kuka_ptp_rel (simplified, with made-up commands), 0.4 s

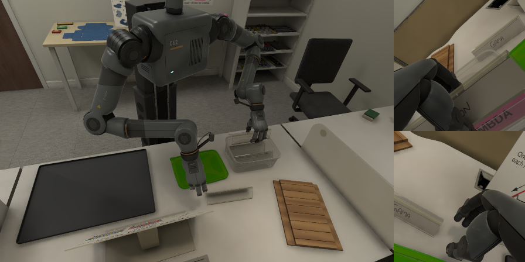R joints -7 34 -33 124 3 -82 78, 438 -185 107, -8 27 -96, 83 -51 -21, 40, tips 16 18 124, 26 75 125, 6 75 124, -13 40 67. L joints 10 71 -54 131 16 -43 48, 433 163 126, 3 -1 -100, -87 50 -3, 48, tips 17 7 123, 24 -57 123, 6 -56 122, -13 -55 118. Torso joints 726. Base. Camera 737 -553 814, -50 54 -68, 68 73 7

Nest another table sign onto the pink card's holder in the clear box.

R: PTP_REL {A1 5.38, A2 -3.76, A3 -2.34, A4 -8.69, A5 -0.74, A6 2.42, A7 0.77}
R: GRIP(42.1)
L: PTP_REL {A1 -14.99, A2 -6.60, A3 8.65, A4 -6.90, A5 -20.46, A6 17.33, A7 3.71}
L: GRIP(32.8)
SET_base({forward 0.0, left 0.0, turn_left 0.05})
